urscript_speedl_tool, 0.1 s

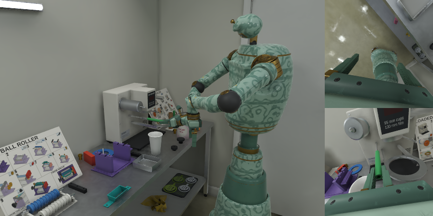R -5 563 1590, -85 23 48, 50 1 87, 17. L 156 548 1255, 0 100 0, -2 0 100, 110. Base. Camera 1520, 0 28 96, 100 1 0

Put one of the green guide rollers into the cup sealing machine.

speedl(in_tool([0.002, 0.002, 0.017, 0.00, -0.04, -0.02]), a=5) # right
rq_move(255) # right
speedl(in_tool([0.000, 0.000, 0.000, 0.00, 0.00, 0.00]), a=5) # left
rq_move(0) # left
set_base([0.000, 0.000, 0.00])
